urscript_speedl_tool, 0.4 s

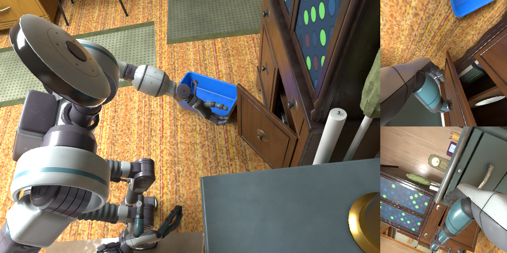R -260 1059 359, 32 -22 92, 94 1 -33, 119, tips 21 -14 152, 30 130 154, 6 130 155. L -8 1369 933, 93 -6 -37, 0 -99 17, 62, tips 22 -16 153, 29 -98 155, 6 -98 155. Camera 1778, -12 84 53, 99 14 0

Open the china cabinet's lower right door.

speedl(in_tool([0.000, 0.000, 0.000, 0.00, 0.00, 0.00]), a=5) # right
rq_move(0) # right
set_thumb([0.000, 0.000, 0.000]) # right
set_index([0.000, 0.000, 0.000]) # right
set_middle([0.000, 0.000, 0.000]) # right
speedl(in_tool([0.174, 0.024, 0.036, 0.53, -0.33, 0.29]), a=5) # left
rq_move(125) # left
set_thumb([0.000, -0.001, 0.000]) # left
set_index([0.002, -0.002, 0.000]) # left
set_middle([0.000, -0.001, -0.002]) # left
